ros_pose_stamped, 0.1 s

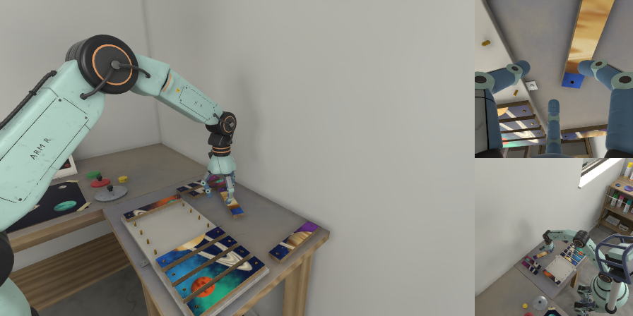R 511 -158 74, -2 0 -100, 38 -92 -1, 69, tips 0 -43 147, 37 21 146, -37 21 147. Base. Camera -109 -495 485, 85 38 -37, 41 -91 -1
pose: {position: {x: 0.5112, y: -0.1581, z: 0.0736}, orientation: {x: -0.981, y: -0.194, z: 0.011, w: 0.001}}
gripper: {position: 0.0694}
thumb: {thumb_x: 0.0000, thumb_y: -0.0425, thumb_z: 0.1467}
index: {index_x: 0.0371, index_y: 0.0215, index_z: 0.1464}
middle: {middle_x: -0.0371, middle_y: 0.0211, middle_z: 0.1466}
base: {forward: 0.0000, left: 0.0000, turn_left: 0.000}

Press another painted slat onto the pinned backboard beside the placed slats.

pose: {position: {x: 0.5667, y: -0.1507, z: 0.0696}, orientation: {x: -0.950, y: -0.312, z: 0.004, w: 0.005}}
gripper: {position: 0.0688}
thumb: {thumb_x: 0.0000, thumb_y: -0.0424, thumb_z: 0.1467}
index: {index_x: 0.0367, index_y: 0.0214, index_z: 0.1463}
middle: {middle_x: -0.0373, middle_y: 0.0214, middle_z: 0.1465}
